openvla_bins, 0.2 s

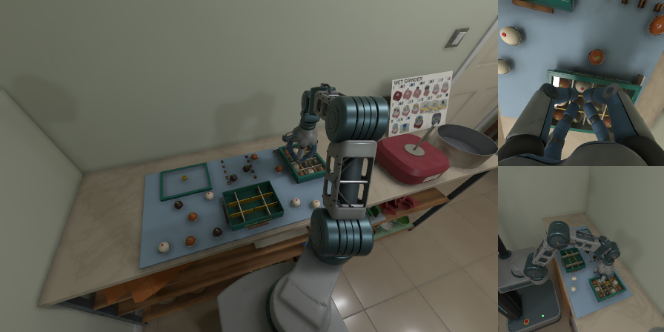R 219 -42 864, -1 69 73, 29 -69 66, 20, tips 0 -19 158, 19 0 157, 0 19 157, -19 0 157. Base. Camera 705, 0 -69 -73

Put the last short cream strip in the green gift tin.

145 115 142 128 144 146 32 128 128 128 128 128 128 128 128 128 128 128 128 128 128 128
